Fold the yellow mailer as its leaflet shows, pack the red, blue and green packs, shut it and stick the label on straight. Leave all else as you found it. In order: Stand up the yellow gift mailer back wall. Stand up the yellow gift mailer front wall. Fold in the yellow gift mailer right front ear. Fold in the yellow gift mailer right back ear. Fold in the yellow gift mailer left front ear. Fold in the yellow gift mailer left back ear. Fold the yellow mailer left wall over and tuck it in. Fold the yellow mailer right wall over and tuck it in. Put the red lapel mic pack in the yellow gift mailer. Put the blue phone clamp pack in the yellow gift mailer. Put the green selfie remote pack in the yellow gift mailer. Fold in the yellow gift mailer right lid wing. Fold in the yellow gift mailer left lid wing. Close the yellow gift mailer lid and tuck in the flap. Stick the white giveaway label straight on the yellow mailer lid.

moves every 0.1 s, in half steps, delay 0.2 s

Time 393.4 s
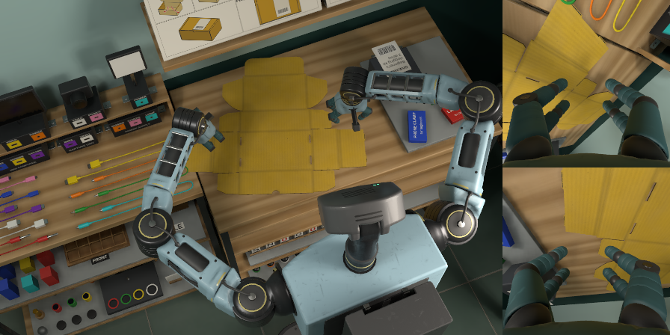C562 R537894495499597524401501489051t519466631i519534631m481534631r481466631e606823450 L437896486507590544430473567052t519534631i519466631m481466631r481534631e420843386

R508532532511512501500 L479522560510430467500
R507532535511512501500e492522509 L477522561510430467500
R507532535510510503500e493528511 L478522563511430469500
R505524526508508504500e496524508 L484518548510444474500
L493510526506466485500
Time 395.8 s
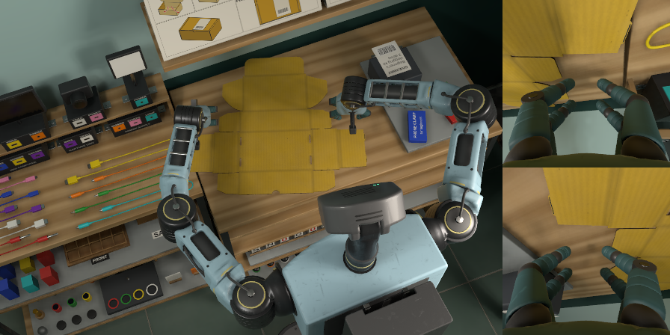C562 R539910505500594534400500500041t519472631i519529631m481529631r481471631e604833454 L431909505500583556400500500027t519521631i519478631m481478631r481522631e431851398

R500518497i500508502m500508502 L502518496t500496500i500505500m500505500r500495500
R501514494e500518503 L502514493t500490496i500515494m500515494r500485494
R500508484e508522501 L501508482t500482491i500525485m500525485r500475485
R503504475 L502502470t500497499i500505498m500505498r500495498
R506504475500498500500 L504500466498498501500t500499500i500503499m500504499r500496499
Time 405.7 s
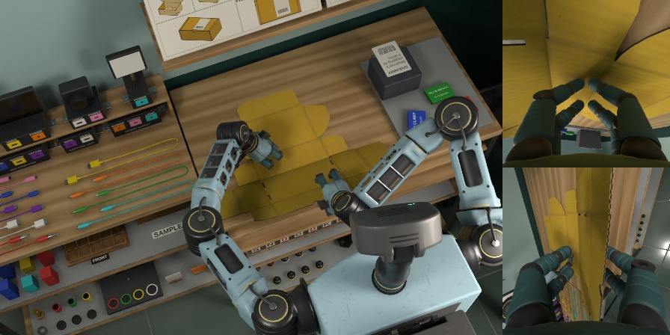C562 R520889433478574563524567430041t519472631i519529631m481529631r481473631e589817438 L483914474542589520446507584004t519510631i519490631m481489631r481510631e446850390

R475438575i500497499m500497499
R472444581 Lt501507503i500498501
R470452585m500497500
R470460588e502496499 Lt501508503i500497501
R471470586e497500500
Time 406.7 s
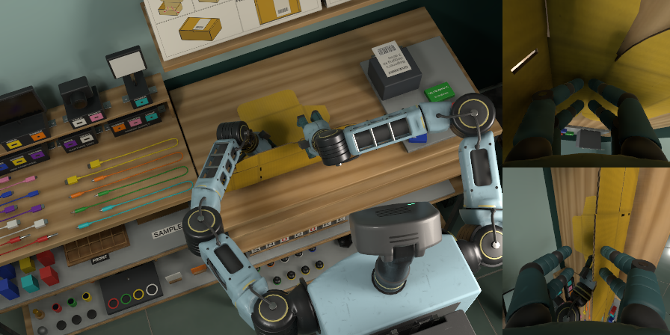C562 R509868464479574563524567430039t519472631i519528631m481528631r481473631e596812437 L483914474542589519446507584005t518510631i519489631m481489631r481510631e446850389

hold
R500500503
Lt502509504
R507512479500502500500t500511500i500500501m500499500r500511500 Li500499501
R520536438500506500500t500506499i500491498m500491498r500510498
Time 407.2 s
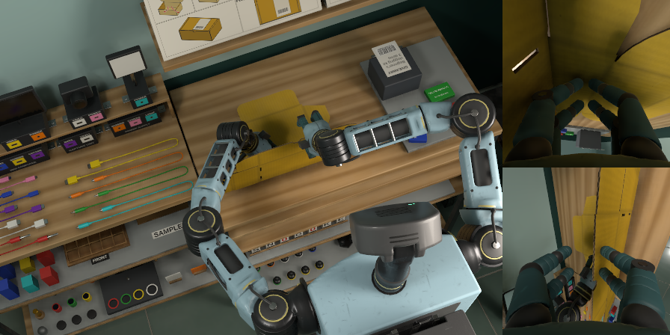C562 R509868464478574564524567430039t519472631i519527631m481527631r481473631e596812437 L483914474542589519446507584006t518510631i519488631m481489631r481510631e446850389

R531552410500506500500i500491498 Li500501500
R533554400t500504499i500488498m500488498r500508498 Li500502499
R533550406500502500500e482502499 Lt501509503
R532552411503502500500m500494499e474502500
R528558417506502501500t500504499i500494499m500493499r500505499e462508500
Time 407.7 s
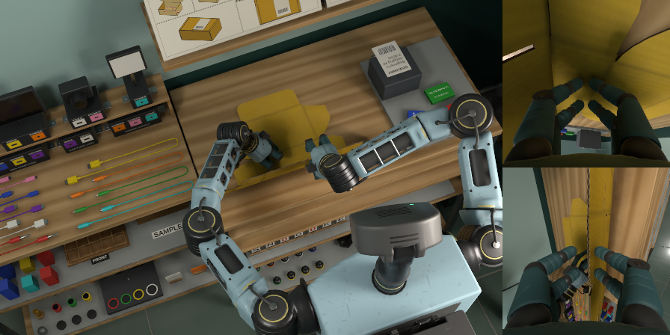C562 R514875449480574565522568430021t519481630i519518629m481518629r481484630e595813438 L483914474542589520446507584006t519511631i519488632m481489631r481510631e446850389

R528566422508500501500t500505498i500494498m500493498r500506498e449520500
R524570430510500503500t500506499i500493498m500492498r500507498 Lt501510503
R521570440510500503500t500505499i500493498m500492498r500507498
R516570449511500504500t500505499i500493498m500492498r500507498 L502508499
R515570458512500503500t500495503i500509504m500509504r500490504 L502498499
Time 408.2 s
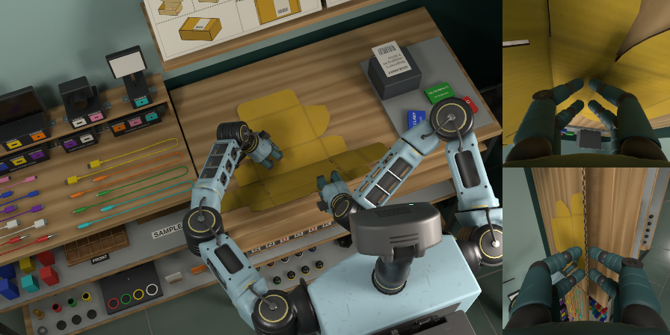C562 R520889432479569569520572434005t519488629i519509628m481509628r481492628e586816437 L483914474542589519446507584006t519511631i519489631m481489631r481510631e446850390

R513568464514500504500t500493503i500512505m500512504r500488504 L490474490
R511566471515500503500i500513505m500513504r500487504 L470442475
R509564473515500503500i500505501m500505501r500495501e437552481 L448424457504504502500t500501500
R509564475517500505500i500500499m500499500r500501500e437554475 L435426440512512509500t499493498
R508562478515500506500i500498499e445552475 L424444430520522515500t499492497
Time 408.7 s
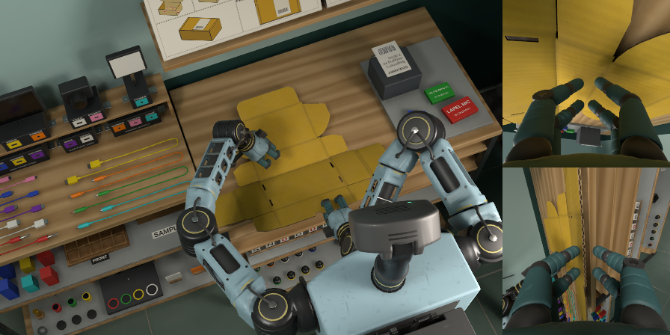C562 R523902425477562575518579441017t519484631i519517632m481517631r481482631e571826436 L481911473542589519446508584014t519519634i519489631m481489631r481510631e443848388

R506560485515500506500 L418462425527530522500
R504554489514500504500 L413476421533536525500t500497499
R503548495512500503500 L410484418535540528500
R502534496 L410486421536540530500
R503520498 L413486426536540530500
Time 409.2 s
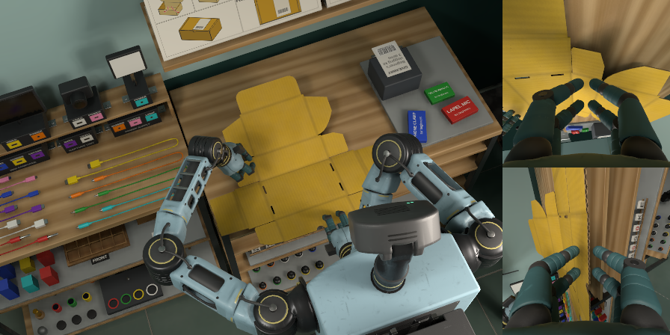C562 R524916421475551582515586451018t519483631i519517631m481517631r481483631e559838430 L464899459536589527460488591007t519512631i519489631m481489631r481510631e427842369

L422492447537538524500
L434502481538536519500
L450514524540532509500
L465526566542530502500
L477532594544528498500
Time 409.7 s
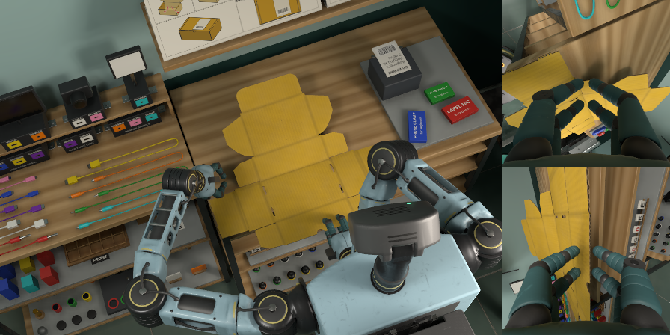C562 R524920421475548584514587454018t519483631i519517631m481517631r481483631e557843428 L444898446529584545495454589006t519511631i519489631m481489631r481510631e419842347

L481536609545526495500
L483536615546526494500
L483538615546526494500
L489532593539520495500
L496520554
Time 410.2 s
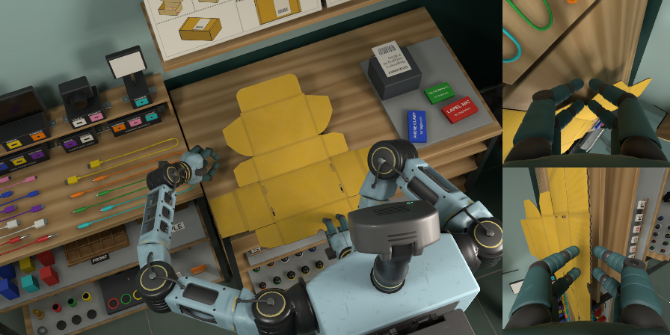C562 R524920421475549584514587453018t519483631i519517631m481517631r481483631e557843428 L439904468543566562511428569006t519511631i519489631m481489631r481510631e423851357

L502508522
L505498503504500499500
L504498499
hold
hold
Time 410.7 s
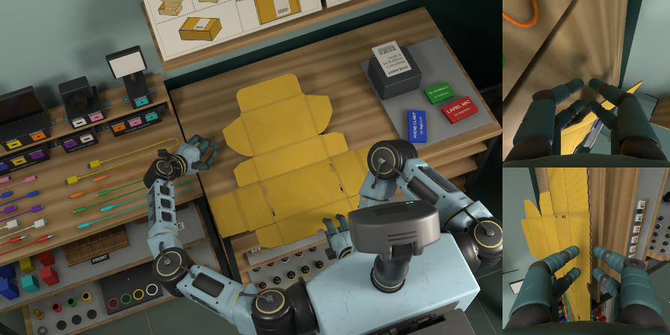C562 R524920421475549584514587454018t519483631i519517631m481517631r481483631e557843428 L438908477549556567514419557006t519511631i519489631m481489631r481510631e430860368

hold
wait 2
R504498499 L504496499
L504496499
hold
hold
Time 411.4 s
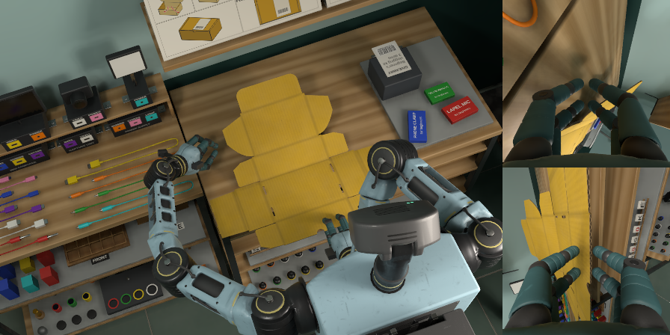C562 R524920421475549584514587453018t519483631i519517631m481517631r481483631e557843428 L438908478549556567514419557006t519511631i519489631m481489631r481510631e431860368

hold
Rt500505500i500495500m500494500r500506500
hold
Rt500506500i500495500m500494500r500506500
Rt500506500i500495500m500494500r500506500
Rt500505500i500495500m500494500r500506500
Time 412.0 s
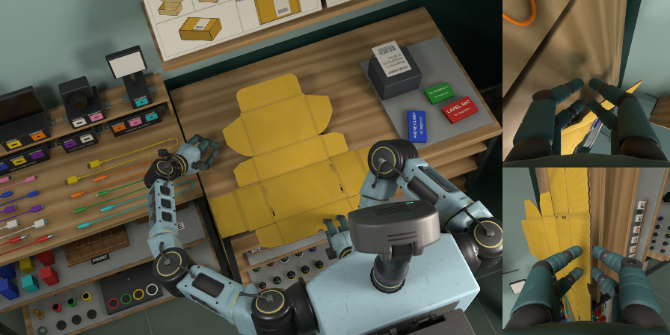C562 R524920421475549584514587453010t519487631i519513631m481512631r481488632e557842428 L438908478549556567514419557006t519511631i519489631m481489631r481510631e431860368

Rt500506500i500495500m500494500r500506500
Rt500502499i500498499m500497498r500503498
Rt499509495i500487493m500485492r500514492
R502506499t499516491i500476486m500474484r500525485
R502510499t500520488i500470481m500468479r500531480 L506500501
R503514498 L513508513
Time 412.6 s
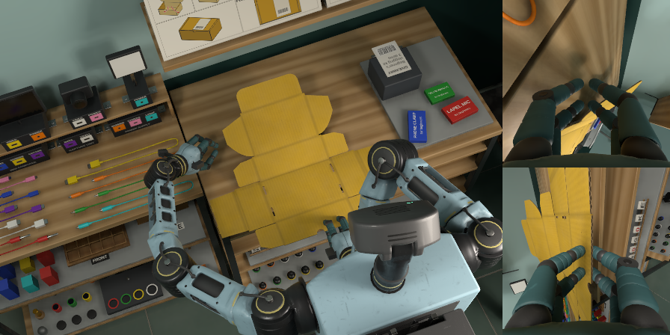C562 R524920421475549584514587454001t519492631i519509631m481509632r481492631e557842428 L438908478549556567514419557006t519511631i519489631m481489631r481510631e431860368

R503516498t500518490r500529481e508522504 L521518527
R504516499t500517491i500471481r500528482e515524509 L526518533
R503514500e513522507 L526512533
R503508500e512516506 L525504526
R503506500e505504503 L526500523
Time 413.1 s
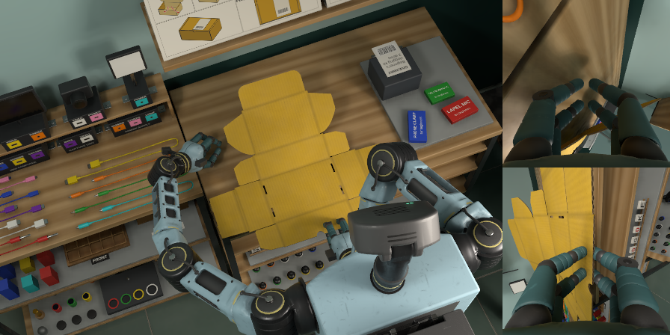C562 R524922421475548584514588454000t519494629i519509631m481508631r481494630e557846428 L440910480549555567514419557006t519511631i519489631m481489631r481510631e434861373

Re504502502 L525498521
L525496521
R503500500 L519484511
R504498499 L513470497
R504496499 L507460487498504501500
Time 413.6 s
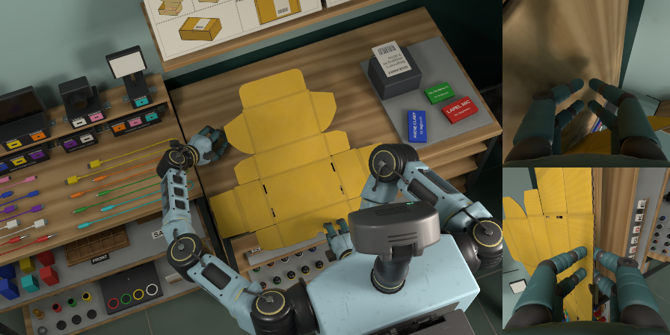C562 R524923421474547584514588455000t519494629i519509631m481508631r481494630e558848429 L445911487549555567514419557006t519511631i519489631m481489631r481510631e438862378

R504494499 L508456481500510500500
R503494500t500516492i500470480m500468478 L512456480500518500500
R503494500 L518458478499524498500
R502494499 L524460476496526501500
R503494498 L527460473494528502500
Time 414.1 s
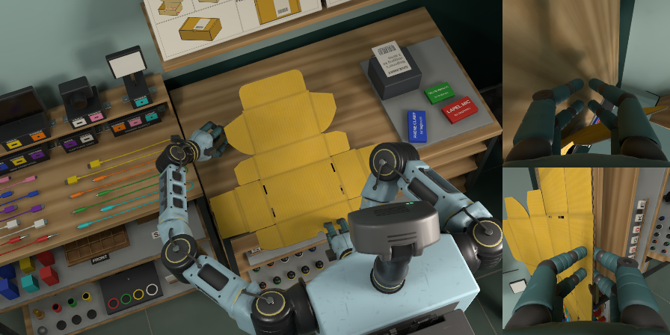C562 R524922421474548584514588455000t519495629i519509631m481508631r481494630e558847429 L447904486551556565516419557006t519511631i519489631m481489631r481510631e435859376

R503494498 L529462469492528506500r500501500e498470507
R503492498 L531464465492528506500
R502492499 L533468464492528509500
R502494499 L532472462492528509500
R503496500 L533476464492528509500
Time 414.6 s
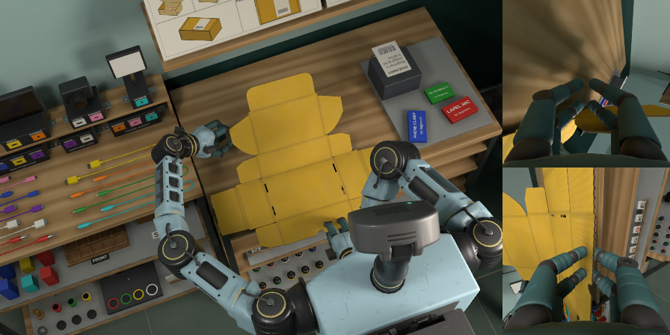C562 R524921421475548584514588454000t519495629i519509631m481507631r481494630e559846430 L453895479562560550530422555006t519511631i519489631m481489631r481511631e434853376

R503498500500498500500 L534480463492528509500
L537486463493528511500
L540496463491528512500
L542504467494528512500
L544510468494528512500
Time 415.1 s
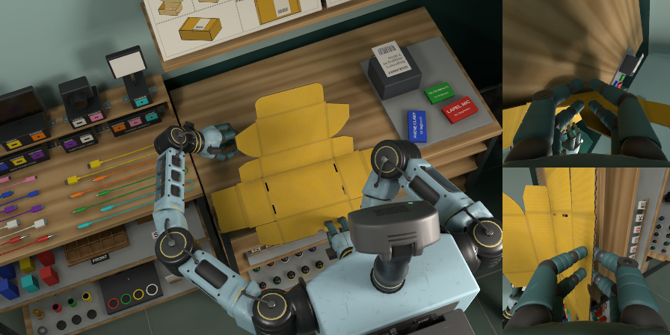C562 R524920421475548584514588454000t519495629i519509631m481507631r481494630e559845430 L460891471567566533546428552006t519511631i519489631m481489631r481511631e433849377

L546514471497526512500r500500499
Rt500515492i500469479m500468477r500527483 L549516474500526513500
L551516480503524513500
L553516484504522512500
L553518486504520512500r500500501
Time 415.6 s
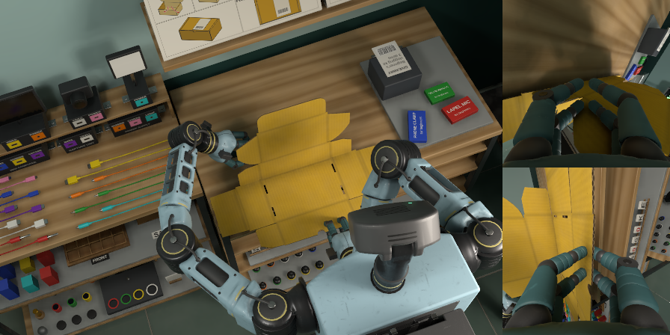C562 R524920421474548584514588454000t519495629i519509631m481507631r481494630e559845430 L469893464566573517562434543006t519511631i519489631m481489631r481511631e434848378

L553518489506516511500
L552520492506512511500
L553522494506506511500
L553524496504502512500
L553524499504498512500
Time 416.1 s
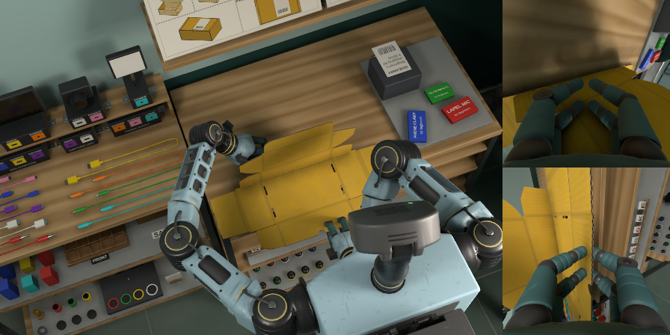C562 R524920421474548584515588454000t519495630i519508631m481507631r481494630e559845430 L479897462561579511573439531006t519511631i519489631m481489631r481511631e435849380

L552518502504498512500m500498501
L554514501506496513500
L556510497506498513500
L554510491506496513500m500498501e507486509
L544514481504496515500e503482508
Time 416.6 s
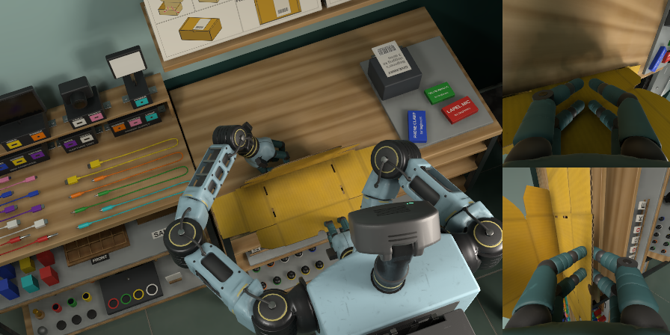C562 R524920421474548584515588454000t519494630i519508631m481507631r481494630e559845430 L490902462553584513579445528006t519511631i519489631m481490631r481511631e437849382

R500500503 L530518474503498513500e498484501
Rt500515493r500526484 L520520474502498509500e495500494
L511520479e495506494
R498500504 L508522484
L508526484m500497501
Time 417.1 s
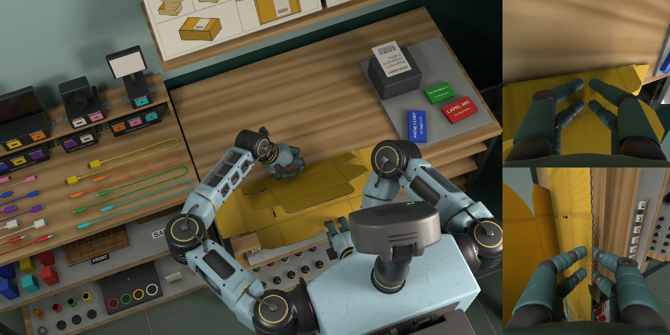C562 R524920421474548584515588454000t519494630i519508631m481507631r481494630e559845430 L498905458544588517584453528006t519511631i519489631m481489631r481511631e438846383

R498500507 L510528484
L513532484m500492504
R497502510 L513536484m500489506
L515536483m500486508
L516532485m500482509
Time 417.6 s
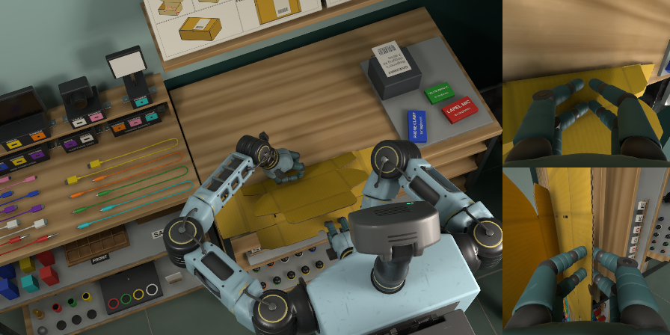C562 R524920421475548584515588454000t519495630i519508631m481507631r481494630e559845430 L498908457544588518584453528006t519511631i519489631m481497626r481511631e437847381

Rt499517490i500472482m500470480r500528482 Lm500479510
Lm500476511r500498499
L517526486m500473511r500497499
Lm500470512
Lm500467512
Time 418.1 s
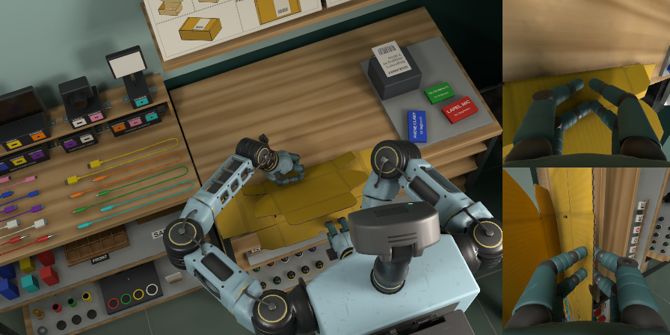C562 R525920421475548584515588454000t519495629i519509631m481508631r481495630e559845430 L498910456545588518583452528006t519511631i519489631m481500625r481513632e436848381

Lm500465512r500496499
Lm500463512r500497499
Lm500461512r500498500
Lm500460511r500499500
L511526491m500459511
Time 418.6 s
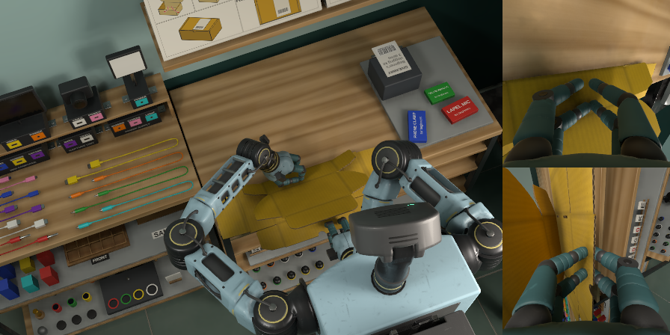C562 R525920421474548584515588454000t519496629i519509631m481508631r481495629e559845430 L498910456545588517583452528006t519511631i519489631m481500625r481512631e437848381

L510528490m500458510
L510528490m500457510
L511528491m500455510
Lm500454509
Lm500453509
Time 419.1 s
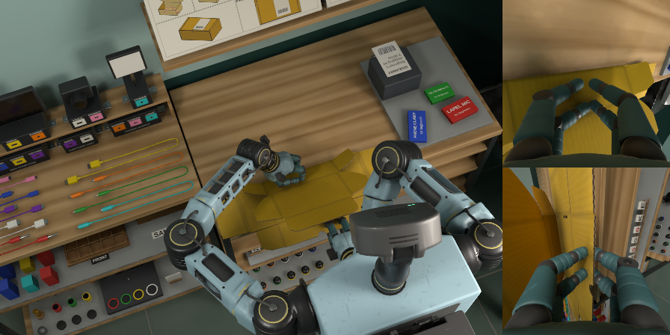C562 R525920421474548584515588454000t519496629i519509631m481508631r481495629e559845430 L498910456545588517583452528006t519511631i519489631m481499626r481513632e437848381

Lm500452509
Lm500451508
Lm500451508
Lm500450508
Lm500450507
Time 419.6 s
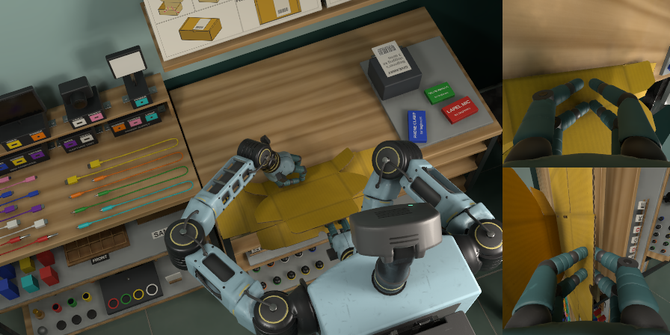C562 R525920421474548584515588454000t519496629i519509631m481508631r481495629e559845430 L499910455545588517583452528006t519511631i519489631m481498626r481512632e437848381

Lm500449507
L505524493
L503514495m500449507
R497502510 L502502499m500449506
L500492503m500449506
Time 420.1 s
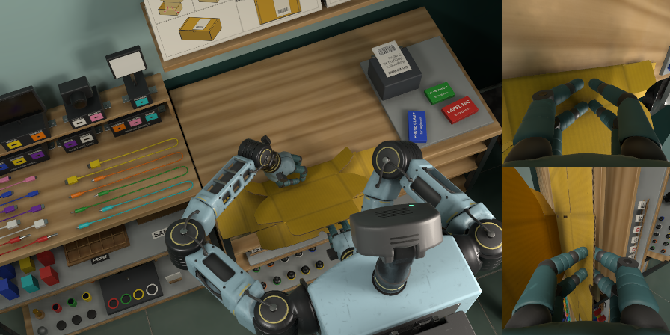C562 R525920421474548584514588454000t519496629i519509631m481508631r481495629e559845430 L499910455545588517583452529006t519511631i519489631m481496627r481512632e437848381

R498502507 L495486507
L494482512m500457503
L490480516m500464501
R498502501 L477480523499502493500m500474500
R500502500 L464480526498502484500m500487500
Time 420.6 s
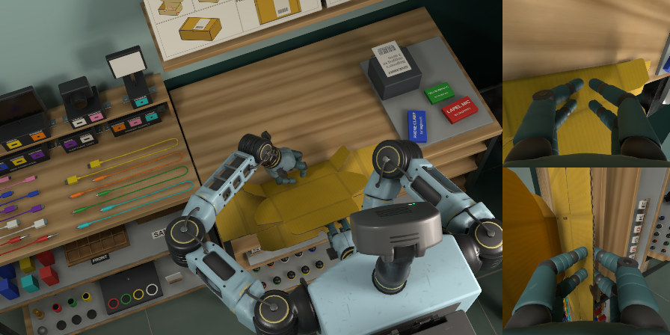C562 R524920421474548584514588454000t518495629i519509631m481508631r481495629e559845430 L499906457544588517583453528006t519511631i519489631m481474634r481512632e437847382

L445482520497502480500m500500501
R502500499 L435484511494502479500m500510501
R503500498 L430478502495502481500m500517500
L432472498494502482500m500520499
L434468501495496484500m500521497
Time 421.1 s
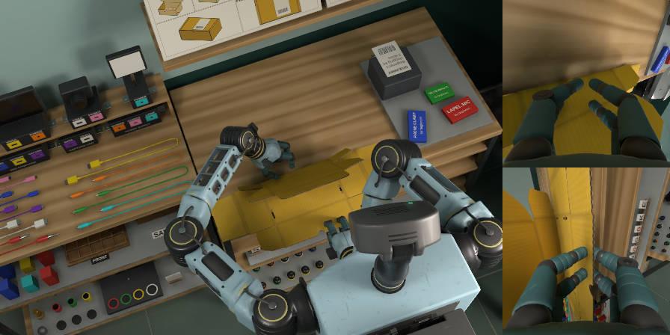C562 R524920421474548584514588454000t518495629i519509631m481508631r481495629e559845430 L490902461553584514579446528006t519511631i519489631m481458636r481512632e437848382

L435468505493490485500m500518496
L436470509493482485500m500514497
L436474512493476485500m500508498
L435476518495470484500
L437478524498468484500
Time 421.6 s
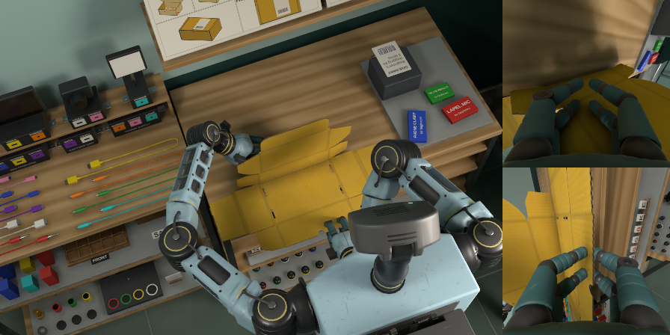C562 R524920421474548584514588454000t518495629i519509631m481508631r481495629e559845430 L476896462563577512570437534006t519511631i519489631m481485632r481512632e435848379

L440480524502468486500
L440484521504472489500
L436490509504478492500
L435494498502482496500
L440498481492478499500
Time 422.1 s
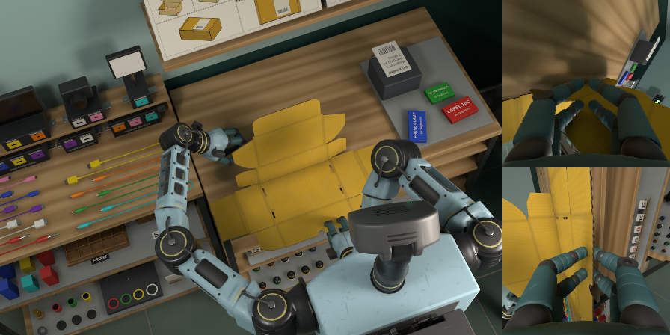C562 R524920421474548584514588454000t518495629i519509631m481508631r481495629e559845430 L461891467567569526553431549006t519511631i519489631m481489632r481512632e433849377

L446498466480470503500
L456500453466458509500
L464502444456452512500e469466451
L469502441450448514500e475464459
L467502439450448514500e480460465
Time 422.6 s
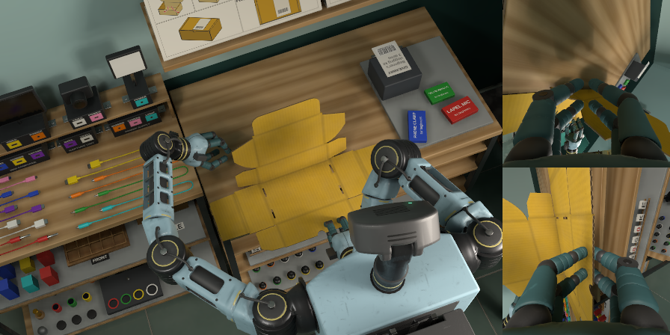C562 R524920421474548584514588454000t518495629i519509631m481508631r481495629e559845430 L448891464561572533541436565006t519511631i519489631m481489632r481512632e428847370

L467502439450446514500e486468476
L468502444451448513500
R502500499 L479500460465464510500
L491500479481482505500
hold
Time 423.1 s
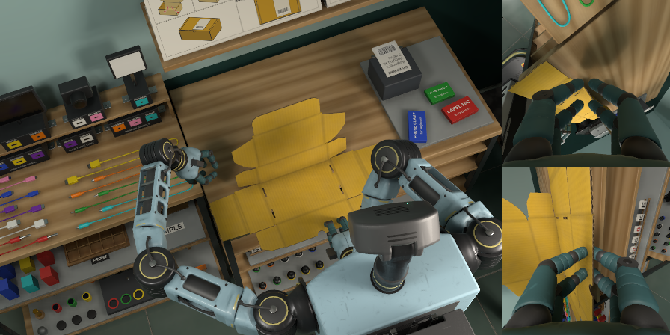C562 R524920421474548584514588454000t518495629i519509631m481508631r481495629e559845430 L440892451541588524513469594006t519511631i519489631m481489632r481512632e423840361

hold
hold
Rt500509496i500484493m500483492r500514493 L514500479494476502500t500511500i500489500m500489500r500511500
Rt500501500i500501500m500501500r500501500 L525500457488448504500t500523500i500477500m500477500r500523500
Rt500498500i500502500m500502500r500498500 L533500441482428506500t500527500i500473500m500473500r500527500
